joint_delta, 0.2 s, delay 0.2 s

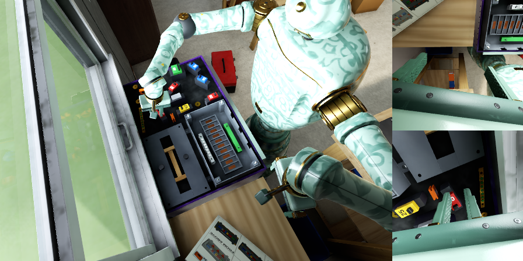R joints 98 19 -88 72 -130 106 -65, 594 -106 116, 18 -1 -98, 98 -10 18, 25. L joints 148 70 -109 110 -123 150 -32, 347 368 303, -2 0 -100, -23 -97 0, 110. Torso joints 369. Base. Camera 548 376 907, -9 -40 -91, -92 38 -8

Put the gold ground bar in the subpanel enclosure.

R471539495420490418450500 L500500500500500500500500 B500500500
